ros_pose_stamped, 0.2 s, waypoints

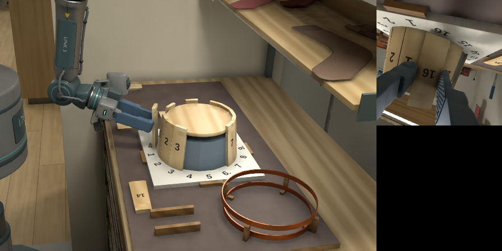R 547 -181 103, 93 -17 -31, 18 98 -1, 37. Base. Camera 438 -1362 701, 16 87 -46, 99 -15 5
pose: {position: {x: 0.5475, y: -0.1811, z: 0.1030}, orientation: {x: 0.068, y: 0.807, z: -0.056, w: 0.584}}
gripper: {position: 0.0371}
base: {forward: 0.0000, left: 0.0000, turn_left: 0.000}

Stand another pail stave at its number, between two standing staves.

pose: {position: {x: 0.5611, y: -0.1850, z: 0.0984}, orientation: {x: 0.067, y: 0.808, z: -0.058, w: 0.582}}
gripper: {position: 0.0270}
base: {forward: 0.0001, left: 0.0001, turn_left: 0.000}
